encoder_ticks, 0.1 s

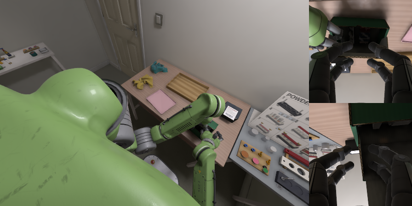R joints -34 -28 21 119 125 78 111, 480 -84 129, 83 -5 -56, 11 99 7, 30, tips 18 -24 146, 18 22 146, -18 24 146, -18 -22 146. L joints -31 -29 77 82 110 149 50, 444 26 219, 34 -3 -94, 8 100 0, 28, tips 18 22 147, 18 -22 147, -18 -22 146, -18 22 147. Torso joints 726. Base. Camera 85 47 761, 42 37 -83, 66 -75 0
1666,1725,2281,3405,3467,2933,3307,30,18,-24,146,18,22,146,-18,24,146,-18,-22,146,1700,1722,2930,2987,3297,3743,2620,28,18,22,147,18,-22,147,-18,-22,146,-18,22,147,726,0,0,2048

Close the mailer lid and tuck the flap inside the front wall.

1631,1691,2298,3448,3431,2981,3304,31,18,-23,147,18,22,146,-18,23,147,-18,-22,146,1700,1722,2929,2987,3297,3743,2620,28,18,22,147,18,-22,147,-18,-22,147,-18,22,147,726,0,0,2048
